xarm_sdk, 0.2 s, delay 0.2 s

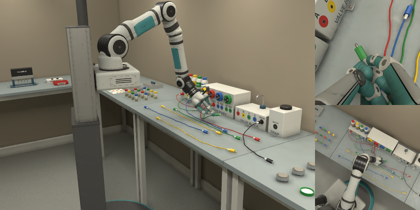R 600 40 48, 49 -53 -69, -70 23 -67, 19, tips 0 30 93, 10 -3 148, -4 -8 130, 7 -12 112, -9 -3 148. Base. Camera -125 -1477 578, 25 93 -27, 96 -27 -3
arm.set_servo_cartesian([599.8, 39.6, 48.4, -135.8, -15.1, -122.2])
arm.set_gripper_position(104)
arm.move_thumb(0.0, 30.5, 93.2)
arm.move_index(9.5, -3.0, 147.9)
arm.move_middle(-3.7, -7.8, 129.7)
arm.move_ring(6.8, -12.1, 111.8)
arm.move_little(-9.0, -3.2, 148.0)
base.move(0.0, 0.0, 0.0)

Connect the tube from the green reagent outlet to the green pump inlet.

arm.set_servo_cartesian([605.4, 58.9, 51.6, -137.1, -18.3, -109.2])
arm.set_gripper_position(130)
arm.move_thumb(0.0, 28.2, 99.3)
arm.move_index(6.0, -3.7, 146.4)
arm.move_middle(-8.7, -11.6, 123.5)
arm.move_ring(10.5, -14.4, 105.5)
arm.move_little(-3.0, -1.5, 144.8)
base.move(0.2, 0.0, 0.0)
